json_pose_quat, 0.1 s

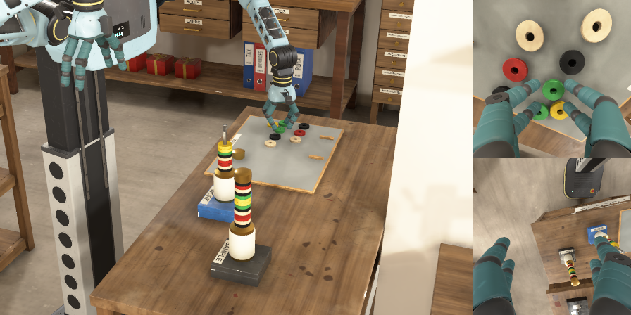R 343 -377 452, 0 0 -100, 0 100 0, 112, tips 19 -66 131, 19 66 131, -19 66 131, -19 -66 131. L 379 398 38, 0 0 -100, -74 -67 0, 31, tips 19 24 131, 19 -24 131, -19 -24 131, -19 24 131. Base. Camera 1265 -1345 953, -45 76 -47, 85 52 1
{"right": {"position": [0.343, -0.377, 0.452], "rotation": [0.001, 0.000, -1.000, 0.000], "gripper": 0.112, "thumb": [0.019, -0.066, 0.131], "index": [0.019, 0.066, 0.131], "middle": [-0.019, 0.066, 0.131], "ring": [-0.019, -0.066, 0.131]}, "left": {"position": [0.379, 0.398, 0.038], "rotation": [0.000, 0.914, -0.406, 0.002], "gripper": 0.031, "thumb": [0.019, 0.024, 0.131], "index": [0.019, -0.024, 0.131], "middle": [-0.019, -0.024, 0.131], "ring": [-0.019, 0.024, 0.131]}, "base": [0.000, 0.000, 0.000]}

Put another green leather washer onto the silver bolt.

{"right": {"position": [0.343, -0.378, 0.452]}, "left": {"position": [0.379, 0.396, 0.038], "gripper": 0.032, "thumb": [0.019, 0.024, 0.132]}}
